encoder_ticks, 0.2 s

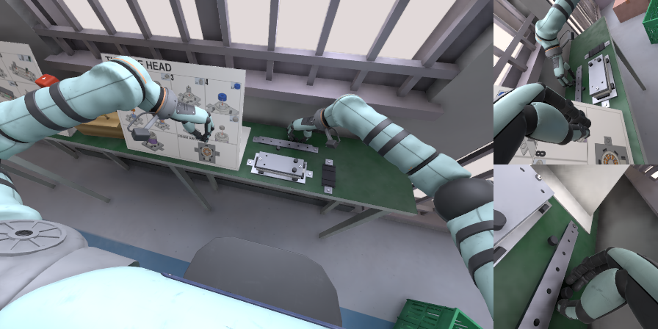R joints 62 33 -53 75 96 -63 -21, 566 -41 797, 9 0 -100, 22 97 2, 21, tips 13 23 104, 20 56 105, 6 57 105. L joints 36 80 -24 130 108 -69 13, 401 214 944, 0 0 -100, -50 86 0, 0, tips 13 -35 105, 20 -42 105, 6 -42 106. Torso joints 218. Base. Head 14 52. Camera 144 19 1323, 47 15 -87, 24 -97 -4
2753,2422,1441,2901,3135,1329,1814,21,13,23,104,20,56,105,6,57,105,2460,2957,1772,3533,3274,1258,2201,0,13,-35,105,20,-42,105,6,-42,106,218,0,0,2048,2207,2640

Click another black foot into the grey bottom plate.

2753,2422,1441,2901,3135,1329,1814,18,13,26,104,20,54,105,6,53,105,2460,2957,1772,3533,3273,1258,2201,0,13,-40,103,20,-40,105,5,-40,104,218,0,0,2048,2207,2640
